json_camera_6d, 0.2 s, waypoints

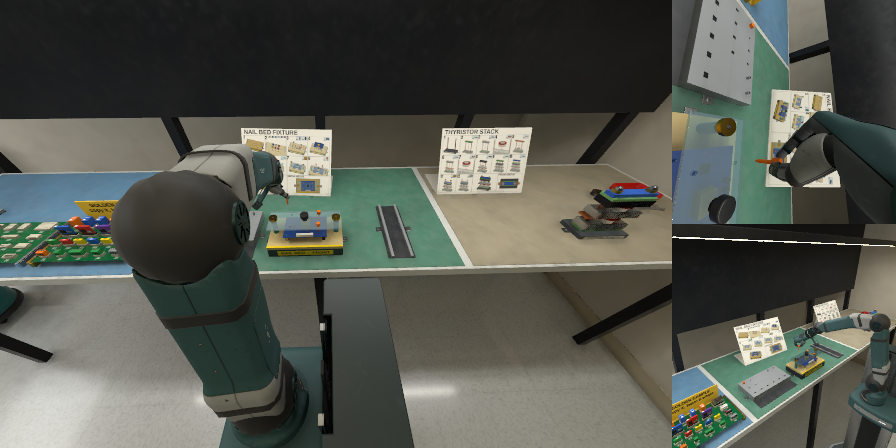R -174 -101 763, 40 38 84, -67 -51 54, 1, tips 16 37 124, 16 60 125, 7 45 63. Base. Head -92 43. Camera 648, 0 -73 -68
{"arm": {"position": [-0.174, -0.101, 0.763], "rotation": [-0.632, 0.774, -0.049, -0.667, -0.510, 0.543], "gripper": 0.001, "thumb": [0.016, 0.037, 0.124], "index": [0.016, 0.060, 0.125], "middle": [0.007, 0.045, 0.063]}, "base": [0.000, 0.000, 0.000], "head": [-1.600, 0.752]}

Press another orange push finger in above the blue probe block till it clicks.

{"arm": {"position": [-0.174, -0.101, 0.763], "rotation": [-0.631, 0.774, -0.049, -0.667, -0.509, 0.543], "gripper": 0.000, "thumb": [0.016, 0.044, 0.122], "index": [0.017, 0.052, 0.123], "middle": [0.006, 0.045, 0.063]}, "base": [-0.008, 0.000, 0.000], "head": [-1.594, 0.750]}
